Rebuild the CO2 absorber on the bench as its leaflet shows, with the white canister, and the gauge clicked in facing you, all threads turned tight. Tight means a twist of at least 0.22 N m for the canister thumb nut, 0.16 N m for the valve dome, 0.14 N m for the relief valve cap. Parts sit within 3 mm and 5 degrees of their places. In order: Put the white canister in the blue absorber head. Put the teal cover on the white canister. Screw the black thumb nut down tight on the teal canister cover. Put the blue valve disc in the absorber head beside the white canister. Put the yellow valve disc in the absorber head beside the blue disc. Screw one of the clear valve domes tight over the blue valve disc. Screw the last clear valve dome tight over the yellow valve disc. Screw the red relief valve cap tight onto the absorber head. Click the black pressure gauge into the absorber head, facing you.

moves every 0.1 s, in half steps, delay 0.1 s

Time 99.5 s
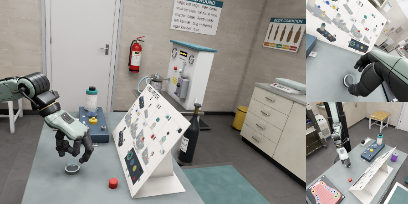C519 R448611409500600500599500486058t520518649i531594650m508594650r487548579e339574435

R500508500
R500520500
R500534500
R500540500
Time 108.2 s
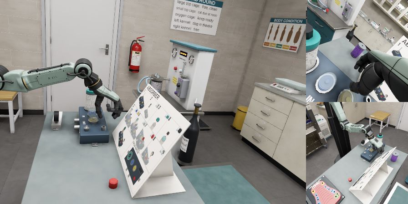C519 R461608491500600500589500545047t519527648i531593650m508592650r487548579e354569454

R482502467t498490501
R474504474t501490501
R469504482t503492501
R466500492t505496500
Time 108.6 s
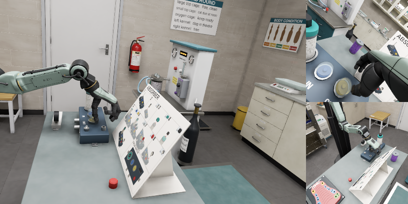C519 R458608483500600500589500545056t513518648i531593650m508592650r487548580e351570451

R464500501t505498500
R468500514t505501500
R475500521t505502500
R479502515t504503500
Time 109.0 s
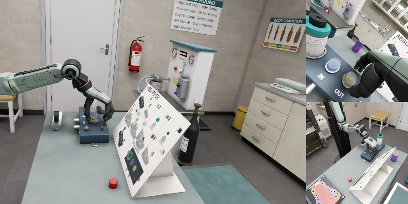C519 R451608483501600500589500545060t517514649i531593650m508592650r487548580e344573451

R483500503t504504500
R488500496t501504500
Rt499503500
hold
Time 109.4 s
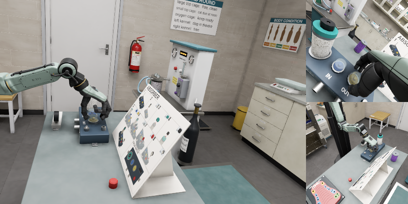C519 R447608485501600500589500545056t521518649i531593650m508592650r487548580e341574451

hold
R506500502t499501500
R508500503
R505500511
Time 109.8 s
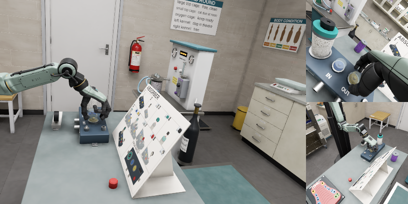C519 R448608485500600500589500545055t520519649i531593650m508592650r487548580e342574451

R500500517
R503500527t501503500
R511500533
R520500534t502506500
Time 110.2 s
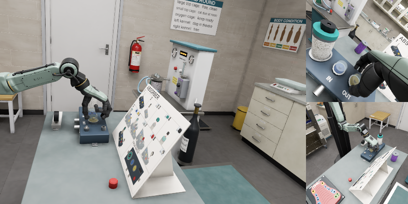C519 R448608488500600500589500545058t518516649i531593650m508592650r487548580e342574452

R528500530t500508500
R536500519t499510500
R542500506t497510499
R540500492t495508499
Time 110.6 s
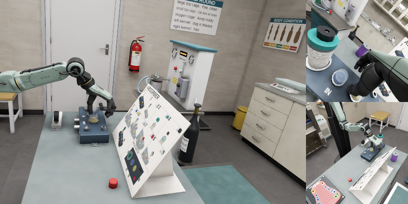C519 R453608495500600499589500545056t524517649i531593650m508592650r487548580e347571455

R535500479t493504499
R526500467t492500500
R517502460t493496500
R502502457t494493500
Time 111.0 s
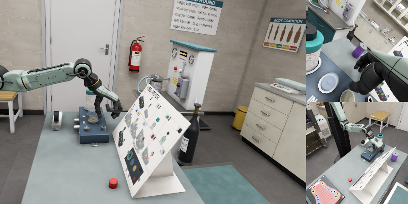C519 R460608492500600500589500545045t521528648i531593650m508592650r487548580e353569455

R488502459t496491500
R475502467t498490501
R465504477t501490501
R461502492t503493501
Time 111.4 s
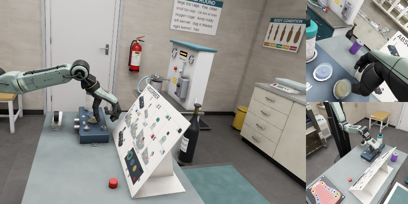C519 R459609483500600500589500545051t514523648i531593650m508592650r487548580e351570451

R460502503t504495500
R467500515t505497500
R473500527t506499500
R484500535t506502501
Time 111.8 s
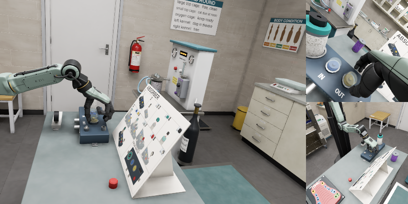C519 R451609483501600500589500545059t515515648i531593650m508592650r487548580e344573451

R496500539t506504501
R512500538t504506500
R522500534t503508500
R532500524t500509500
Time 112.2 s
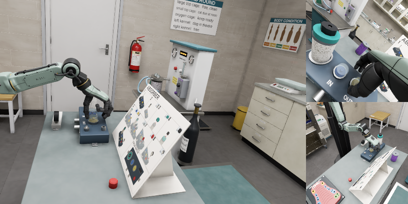C519 R449609491500600499589500545061t522513649i531593650m508592650r487548580e344573453

R539500511t498509500
R540498497t496508499
R539498484t494507499
R532500469t491503499
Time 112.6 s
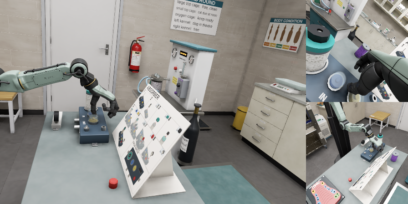C519 R456609495500600500589500545053t527521649i531593650m508592650r487548580e350570455

R522502459t491499500
R507504456t491495500
R495502456t493492500
R497502463t496490500
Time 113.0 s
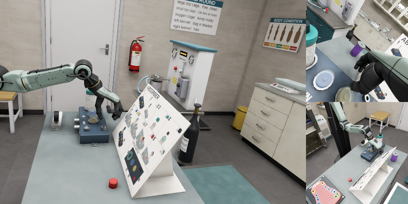C519 R461609488500600500589500545045t519529648i531593650m508592650r487548580e354569453

R500502470t499490501
R479500475t503496501
R449500478t504499501
R433500503t504501500
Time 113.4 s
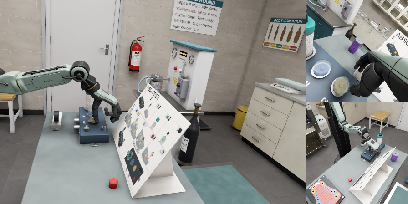C519 R458609481500600500589500545056t517518649i531593650m508592650r487548580e348572450

R433500528t502501500
R460500525
R487500511
hold
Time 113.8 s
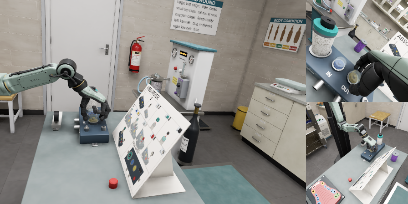C519 R446609484501600499589499545054t519519649i531593650m508592650r487548580e340574450

R504502498
Rt500502500i500498500m500498500
R500502500t500505500i500495500m500495500
R500504500t500508500i500492500m500492500
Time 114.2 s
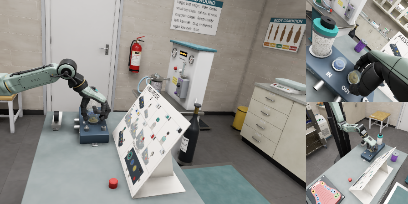C519 R447609484500600500589500545052t519520649i531592650m508591650r487548580e340574450

Rt500510500i500490500m500490500
Rt500505500i500495500m500495500
Rt500498500i500495500m500496500
Rt501512497i499495498m500496498r500500499
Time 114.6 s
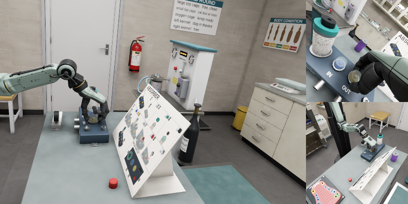C519 R447610484500600500589500545039t519525649i531584650m508583650r487548580e340574450

Rt502525494i498489497m500490496r500500496
R500500500500502500500t503535490i498485496m500486495
R500498500500516500500t503533490m499486495r500500496
R500500500500532500500t503534490i498484496m499485495r500500497
R503500500500540500500m499484494r500500497
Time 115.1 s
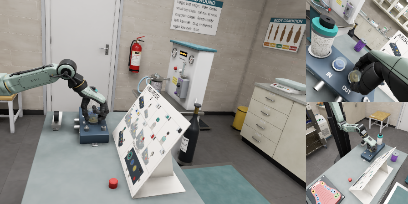C519 R446610484500600500591500541036t519527648i531582650m508582650r487548575e340574451

R503500500500540500500t505533490r500501497
R501500498500540500500
R501500498500540500500t508534490r500501497
R501500498498540499500
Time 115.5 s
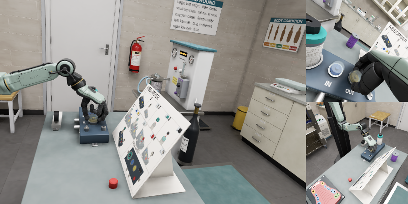C519 R446610484500600500599500512036t516527648i531581650m508582650r487549572e338575452

R501500498498540499500t509533490r500501497
R501500498500542500500
R502500497499540502500t511532490i497487496m499485494r500501498
R501500496499534502500t514531491r500502499
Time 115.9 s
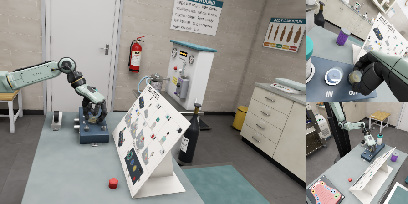C519 R447610484500600500598500479035t511528648i532580650m508582650r487550568e339574456

R501498496500528500500t517530492
R501498498498518499500t518530492m500486495
Rt519530492
Rt520530492m500487496
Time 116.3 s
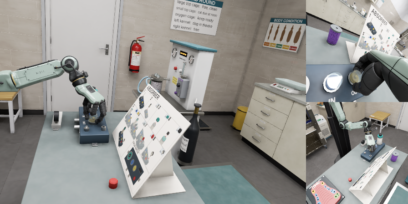C519 R447610484501600500594499465034t510528648i532580650m508581649r487552567e340574457

hold
Rt516522496i498491498m499490497
Rt506508499i499497499m499497499
Rt499500500i500501500m500500499
Rt500499500m500501500
Ri500501500m500501500
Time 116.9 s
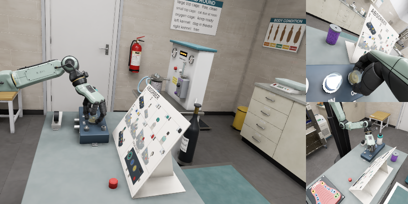C519 R447610484501600499593499464038t509525648i532582650m508582649r487552567e340574457

Rt502500500i500501500m500501500
Rt502498500i500503500m500503500
R500500500t505495500i500506500m500507500r500498503
Rt508492500i499509500m500509500r500497507
Rt507495500r500497508
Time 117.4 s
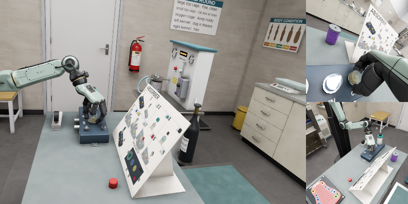C519 R447610484501600499593499464044t511523648i532585650m508586650r487552568e340574458

Rt505499500r500498507
Rr500499505
hold
Rt501501501r500500502
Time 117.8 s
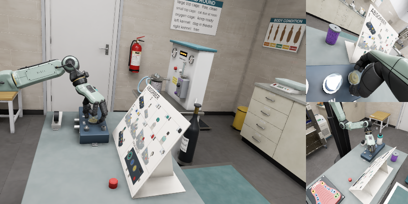C519 R447610484501600499593499464055t519519648i531592650m508593649r487548577e340574458

R500498500
R500484500
R500468500
R500450500
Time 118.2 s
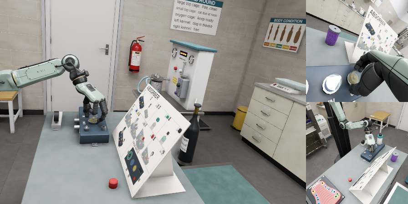C519 R447606484501600499593499464054t519520649i531592650m508593649r487548579e341573458

R501442496
R507458483
R516482465
R529500440
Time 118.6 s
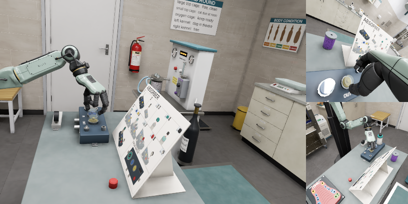C519 R448598481501600499593499464054t519520649i531592650m508593649r487548579e343572458

R539510417502502501500
R546516400
R551520386
R552520382498502499500
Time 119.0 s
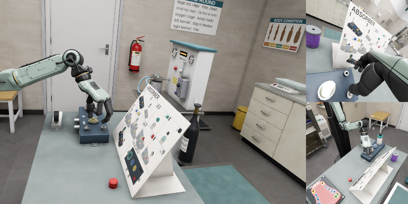C519 R457600462500600500593500463054t519520649i531592650m508593649r487548579e347572453

R554518381
R554520381
R554520381
R553520383498502499500
